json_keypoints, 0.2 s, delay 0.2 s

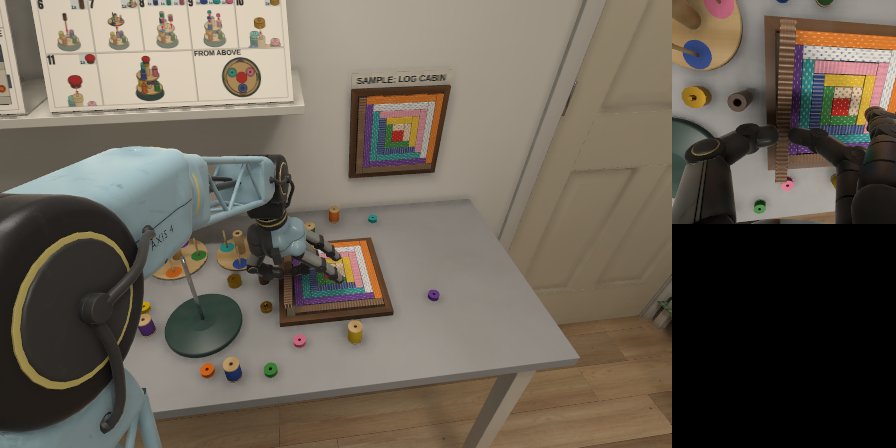R 641 81 56, 16 -4 -99, 34 -93 10, 10, tips 0 -18 158, 30 109 168, 0 15 160, -30 109 169. Camera 92 -165 679, 75 19 -63, 25 -97 1
{"arm": {"points": [621.2, 86.6, 174.7, 635.7, 95.2, 54.9, 645.8, 67.3, 57.9], "thumb": [0.0, -18.3, 158.3], "index": [30.3, 109.5, 168.2], "middle": [0.0, 14.8, 160.3], "ring": [-30.3, 109.4, 168.5]}}

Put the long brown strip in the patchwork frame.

{"arm": {"points": [622.4, 87.8, 162.2, 639.4, 92.5, 43.1, 646.7, 74.0, 45.1], "thumb": [0.0, -15.7, 156.7], "index": [30.3, 109.5, 168.1], "middle": [0.0, 10.4, 157.9], "ring": [-30.3, 109.0, 168.8]}}
